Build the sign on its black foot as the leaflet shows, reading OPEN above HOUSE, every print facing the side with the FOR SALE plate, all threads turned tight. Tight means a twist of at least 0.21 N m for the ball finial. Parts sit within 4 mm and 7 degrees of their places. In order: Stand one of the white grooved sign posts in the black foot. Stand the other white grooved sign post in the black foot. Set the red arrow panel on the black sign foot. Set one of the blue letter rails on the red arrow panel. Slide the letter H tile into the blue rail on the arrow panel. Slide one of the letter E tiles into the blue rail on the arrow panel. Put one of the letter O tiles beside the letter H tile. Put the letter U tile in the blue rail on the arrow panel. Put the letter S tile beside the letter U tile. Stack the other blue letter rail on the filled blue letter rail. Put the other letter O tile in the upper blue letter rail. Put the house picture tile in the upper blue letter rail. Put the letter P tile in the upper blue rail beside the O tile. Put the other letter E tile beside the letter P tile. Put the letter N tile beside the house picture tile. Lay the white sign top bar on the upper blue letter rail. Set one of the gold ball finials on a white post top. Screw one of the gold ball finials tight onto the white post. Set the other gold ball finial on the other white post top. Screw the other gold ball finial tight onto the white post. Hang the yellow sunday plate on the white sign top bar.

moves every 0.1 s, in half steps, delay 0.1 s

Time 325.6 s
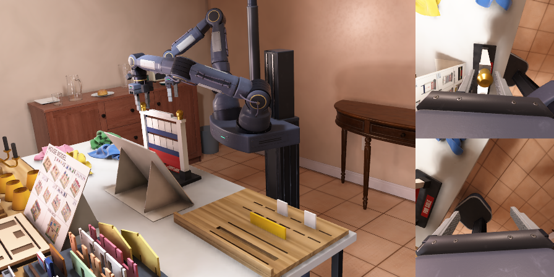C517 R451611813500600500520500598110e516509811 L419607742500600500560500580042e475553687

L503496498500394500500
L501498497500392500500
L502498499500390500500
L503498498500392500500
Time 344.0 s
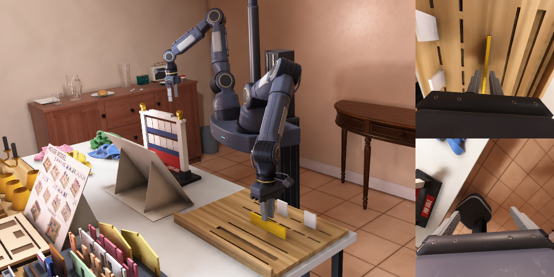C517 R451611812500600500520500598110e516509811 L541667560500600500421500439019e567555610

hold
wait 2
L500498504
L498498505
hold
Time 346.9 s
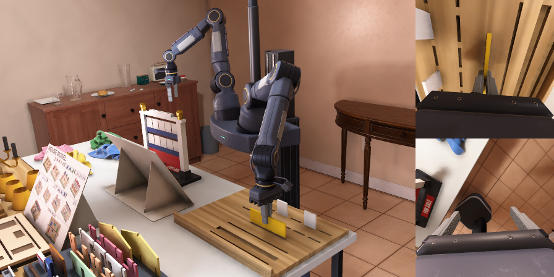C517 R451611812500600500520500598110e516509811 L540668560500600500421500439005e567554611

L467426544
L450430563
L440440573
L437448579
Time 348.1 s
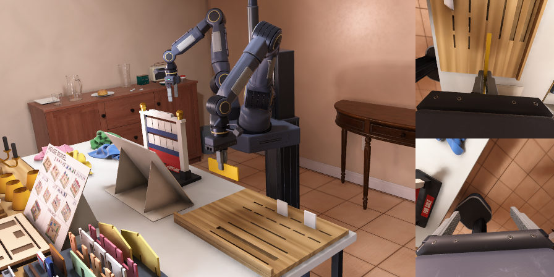C517 R451611812500600500520500598110e516509811 L503634605500600500422500438005e553522634

L437456579
L436454582
L438454581
L439454578500498500500
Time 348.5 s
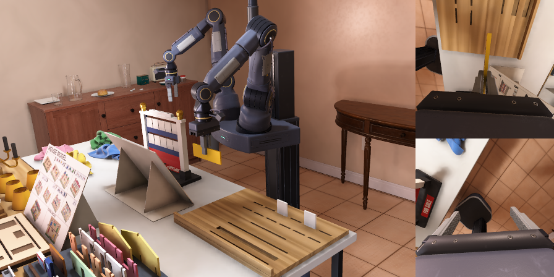C517 R451611812500600500520500598110e516509811 L489624623500600500422500437005e550518639

L439456578
L436456582
L441456582e467504498
L441454582e463506496
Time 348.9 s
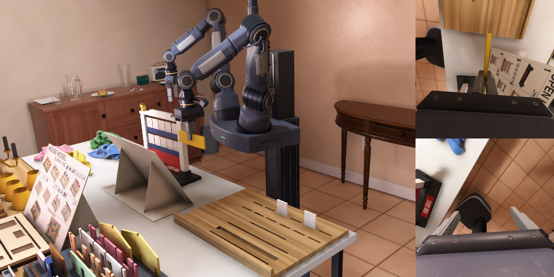C517 R451611812500600500520500598110e516509811 L476614640500600500423500436005e543518640

L443456583501498502500
L444456584
L444454587
L447456585502498499500
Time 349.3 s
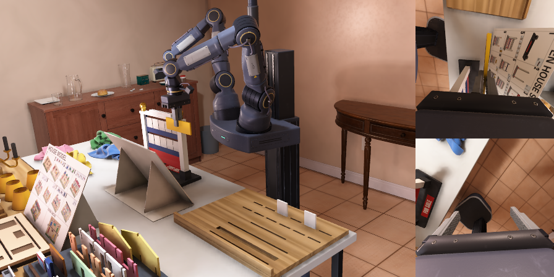C517 R451611813500600500520500598110e516508811 L463605659500600500424500436005e533519642

L450456586
L451456588
L454454593
L461456593
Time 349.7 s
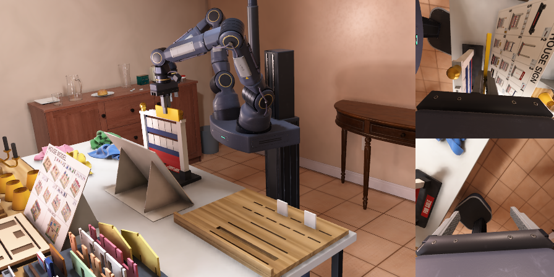C517 R451611813500600500520500598110e516508811 L451595678500600500424501435005e519521647

L467460597
L477464601501498502500
L484474601e451510547
L487490599e449514547
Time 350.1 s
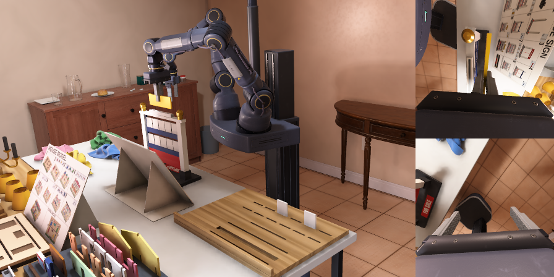C517 R451611813500600500520500598110e516509811 L445587699500600500425500434005e508522657

L491516581500500500500e455516542
L494544550e467514528
L498552524e481508515
L501538506e492502507
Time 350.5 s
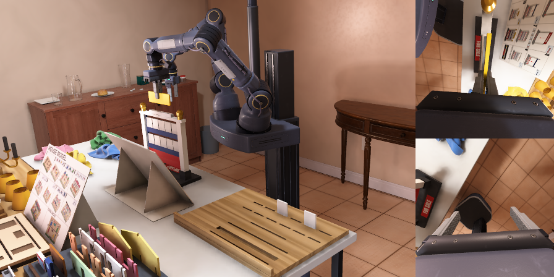C517 R451611813500600500520500598110e516509811 L442593715500600500425500434005e501525664

L503520501
L503508498
hold
L503498498
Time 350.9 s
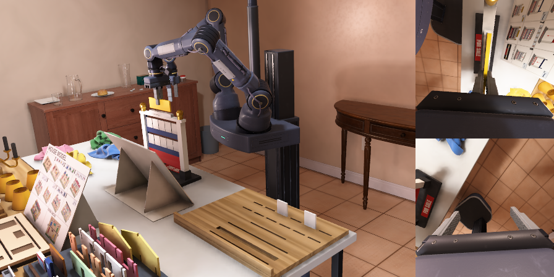C517 R451611813500600500520500598110e516508811 L442597715500600500425500434005e500525664

hold
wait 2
L505498497
hold
hold
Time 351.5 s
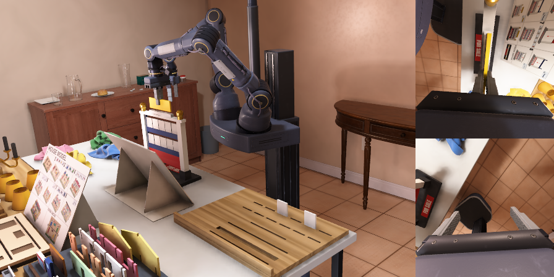C517 R451611813500600500520500598110e516508811 L442597715500600500425500434005e501525664

hold
L502502499
L503504498
L503506498
L503506498
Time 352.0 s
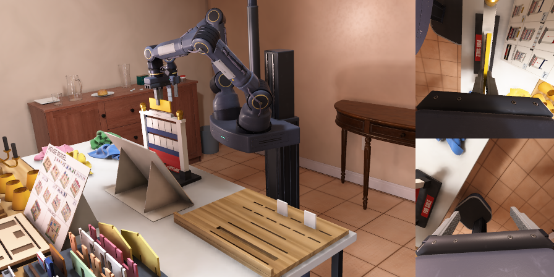C517 R451611813500600500520500598110e516508811 L443597715500600500425500434005e501525664

L503508498
L503508498
L502510499
L502510499
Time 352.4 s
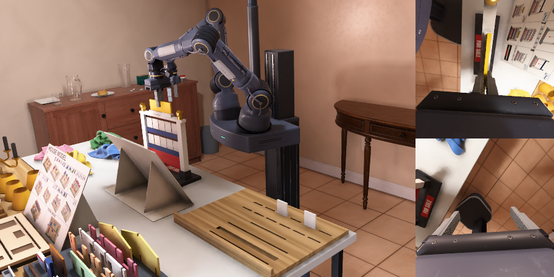C517 R451611813500600500520500598110e516508811 L443599715500600500425500434005e500525663

L503508498e501498506
L503506498
L504504500
L504506500
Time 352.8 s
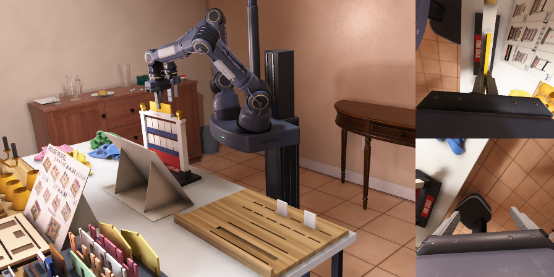C517 R451611813500600500520500598110e516509811 L443601715500600500425500434005e500525664

hold
hold
L502500499500500500514
hold
hold
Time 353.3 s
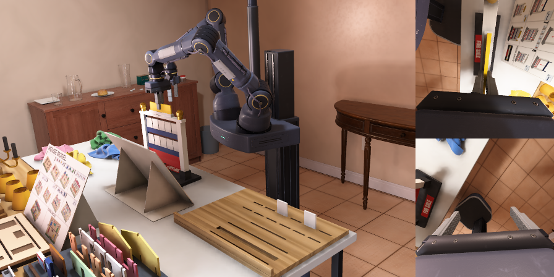C517 R451611813500600500520500598110e516509811 L443602715500600500425500434005e500525664

hold
L503500498
hold
L502496499
L502488499
